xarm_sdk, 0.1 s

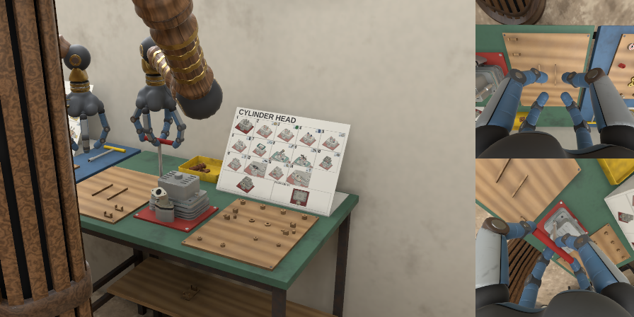R 457 319 225, 0 0 -100, 36 -93 0, 103, tips 0 -61 178, 15 0 178, 0 61 178, -13 0 178. L 309 525 189, 0 0 -100, -91 42 0, 46, tips 0 33 179, 33 0 179, 0 -33 179, -33 0 179. Base. Camera -441 -1088 807, 61 70 -36, 75 -66 0
right.set_servo_cartesian([456.7, 319.2, 225.1, -180.0, -0.1, 21.0])
right.set_gripper_position(448)
right.move_thumb(0.0, -61.1, 177.9)
right.move_index(14.5, -0.4, 177.7)
right.move_middle(-0.2, 61.4, 177.8)
right.move_ring(-12.9, -0.2, 178.1)
left.set_servo_cartesian([308.7, 524.9, 188.9, 179.9, -0.2, -114.6])
left.set_gripper_position(200)
left.move_thumb(0.0, 32.9, 178.8)
left.move_index(32.7, 0.2, 178.9)
left.move_middle(0.1, -32.7, 178.6)
left.move_ring(-32.7, -0.1, 179.0)
base.move(0.0, 0.0, 0.0)

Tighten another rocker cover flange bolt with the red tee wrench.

right.set_servo_cartesian([457.4, 319.0, 230.5, -179.9, 0.1, 29.8])
right.set_gripper_position(384)
right.move_thumb(-1.0, -31.9, 169.8)
right.move_index(-20.3, -0.4, 150.8)
right.move_middle(0.0, 19.6, 162.9)
right.move_ring(22.2, -1.0, 150.2)
left.set_servo_cartesian([308.5, 524.7, 189.0, 179.9, -0.2, -114.6])
left.set_gripper_position(201)
left.move_index(33.2, 0.1, 178.9)
left.move_middle(0.1, -33.0, 178.7)
left.move_ring(-33.1, -0.2, 179.1)
base.move(-0.1, 0.0, 0.0)
